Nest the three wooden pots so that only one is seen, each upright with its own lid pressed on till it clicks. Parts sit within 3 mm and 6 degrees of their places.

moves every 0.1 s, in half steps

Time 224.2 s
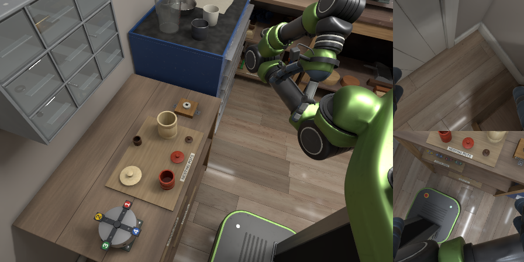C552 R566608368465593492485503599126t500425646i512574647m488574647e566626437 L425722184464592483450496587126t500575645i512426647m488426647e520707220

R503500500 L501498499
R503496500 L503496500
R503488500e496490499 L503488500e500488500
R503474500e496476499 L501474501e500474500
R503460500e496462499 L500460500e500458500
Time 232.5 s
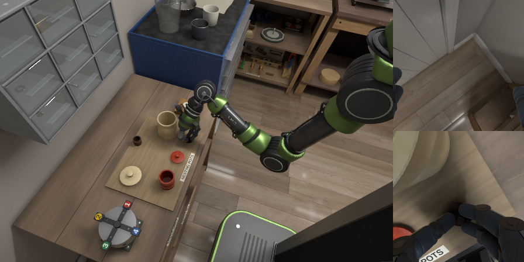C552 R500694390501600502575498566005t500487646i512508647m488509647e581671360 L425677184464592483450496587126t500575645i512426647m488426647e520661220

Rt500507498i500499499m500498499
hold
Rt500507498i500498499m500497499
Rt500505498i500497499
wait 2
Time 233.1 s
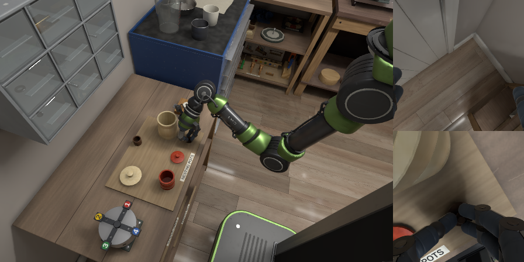C552 R500694390501600501575498566003t500490645i512509646m488510647e581671360 L425677184464592483450496587126t500575645i512426647m488426647e520661220

R503498500
R501490499
R491472492
R478456482
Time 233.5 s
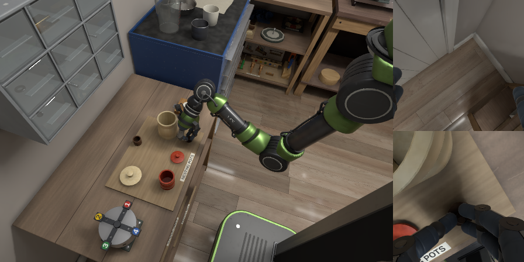C552 R499692389501600501575498566003t500490645i512509646m488510647e580671360 L425677184464592483450496587126t500575645i512426647m488426647e520661220

R454450461
R429456444
R412466433
R402472434
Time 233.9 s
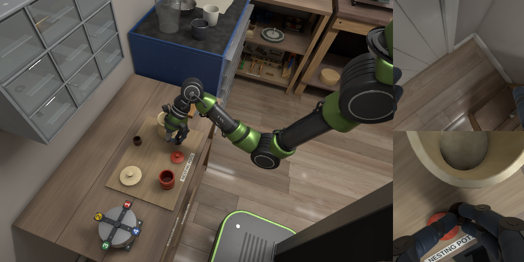C552 R488685381501600501575498566003t500490645i512509646m488510647e571669361 L425677184464592483450496587126t500575645i512426647m488426647e520661220

R394474449m500496498
R388474470
R385476501
R386476527
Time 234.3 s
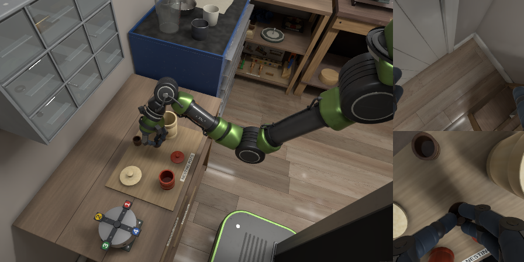C552 R469680374502600501575498566002t500490645i512509646m488510646e555662362 L425677184464592483450496587126t500575645i512426647m488426647e520661220

R391480542
R398484549
R420494543
R443504534
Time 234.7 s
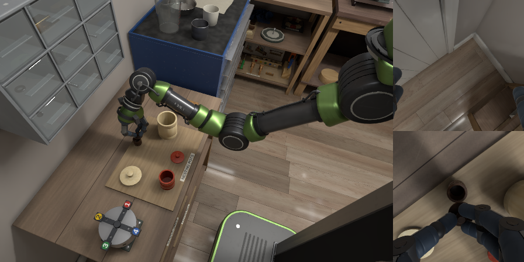C552 R449678382502600501575498566002t500490645i512509646m488510646e540651368 L425677184464592483450496587126t500575645i512426647m488426647e520661220

R471508519
hold
hold
R503500503500500500500
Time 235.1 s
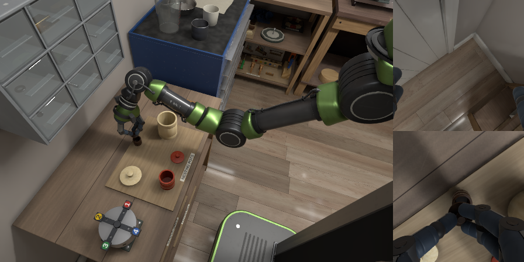C552 R446679384501600501575498566002t500490645i512509646m488510646e537648369 L425677184464592483450496587126t500575645i512426647m488426647e520661220

hold
hold
R504518501
R509534503
